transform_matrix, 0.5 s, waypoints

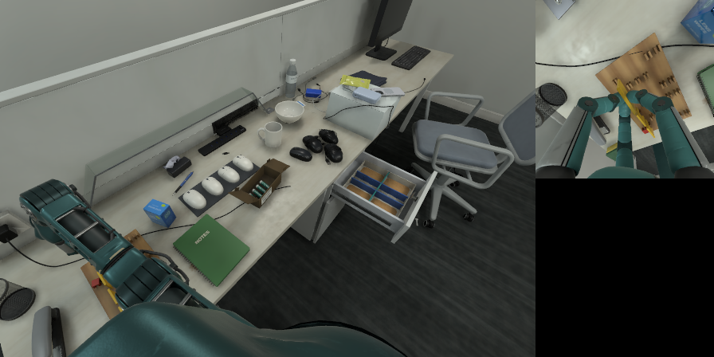R -29 605 882, -2 3 -100, 43 -90 -3, 1, tips 0 -8 152, 10 6 153, -6 4 152. Base. Head 41 49. Camera 88 52 1471, 49 43 -76, 66 -75 0
matrix: 0.905 0.426 -0.021 -0.029 0.426 -0.904 0.028 0.605 -0.007 -0.034 -0.999 0.882; gripper: 0.001; thumb: 0.000 -0.008 0.152; index: 0.010 0.006 0.153; middle: -0.006 0.004 0.152
base: 0.000 0.000 0.000
head: 0.718 0.858

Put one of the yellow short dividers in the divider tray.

matrix: 0.974 0.222 -0.045 0.102 0.226 -0.944 0.242 0.563 0.011 -0.246 -0.969 0.924; gripper: 0.000; thumb: 0.000 0.001 0.147; index: -0.006 -0.003 0.143; middle: 0.007 -0.004 0.143
